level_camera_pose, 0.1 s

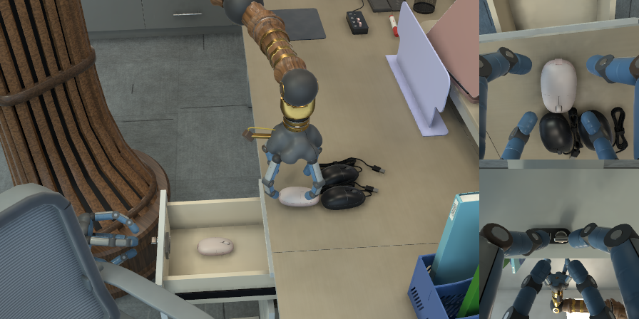R -312 1207 1011, 98 19 6, 9 -69 71, 40, tips 0 -30 179, 30 0 178, 0 30 179, -29 0 179. L 112 1002 1027, -1 100 1, -68 -1 74, 96, tips 0 58 179, 57 0 179, 0 -58 179, -58 0 179. Camera 1818, -1 67 74, 100 2 0
R422802503598519506509431571040t500500500i500500500m500500500r500500500 L528751507499600501432499574096t500500500i500500500m500500500r500500500

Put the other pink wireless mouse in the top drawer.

Rt500500499i501500500m499499500 L529751507500600500433501574096
